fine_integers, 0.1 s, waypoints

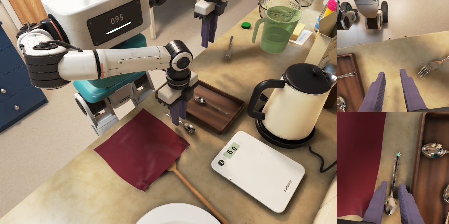R 457 -12 27, 0 0 -100, -11 99 0, 24. L 314 274 123, 0 0 -100, -13 99 0, 30. Base. Camera 836 -350 672, -51 39 -77, 66 75 -5
45723,-1151,2710,1743,-31360,44,2411,31383,27364,12258,2089,-31341,-5,3034,0,0,0

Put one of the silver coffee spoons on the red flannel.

45607,-1115,1587,1519,-31379,35,2411,31394,27362,12254,1939,-31361,15,3034,-28,-4,2
